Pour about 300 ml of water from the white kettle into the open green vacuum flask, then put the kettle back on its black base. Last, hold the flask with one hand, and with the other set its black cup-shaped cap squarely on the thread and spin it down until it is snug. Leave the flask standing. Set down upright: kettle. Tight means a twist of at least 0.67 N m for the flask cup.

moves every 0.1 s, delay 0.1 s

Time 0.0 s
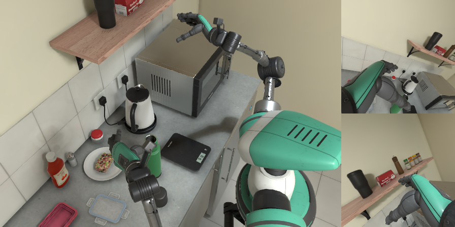C546 R508659524406530517506468594096t515488623i521606624m504606625r487607622l472604602e608710523 L471686404526545585594508467096t515512623i521394624m504394625r487393622l472396602e508741321

hold
L499504501
L498511504500501500500
L496523509500502499500
L494536515500503499500
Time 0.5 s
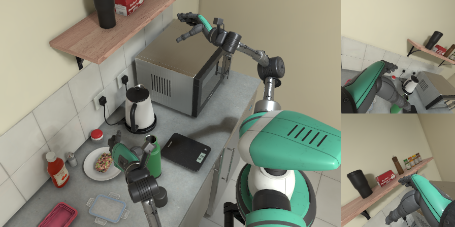C546 R508659524406530516506468594096t515488623i521606624m504606625r487607622l472604602e607710523 L471689405527545585594508466096t515512623i521394624m504394625r487393622l472396602e508743321

L493547519500504499500
L492552521500504498500
L492553521500504498500
L492553521500504498500
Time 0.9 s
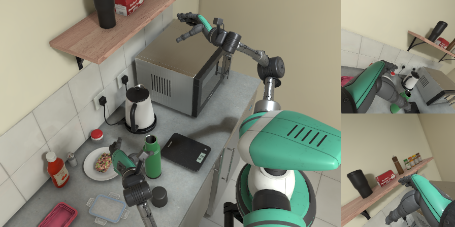C546 R508659524406530516506468594096t515488623i521606624m504606625r487607622l472604602e607710523 L468708412532544584592506461096t515512623i521394624m504394625r487393622l472396602e510754322

L493553520500504499500
L494554520500503499500
L495553520500503499500
L495553521500502498500
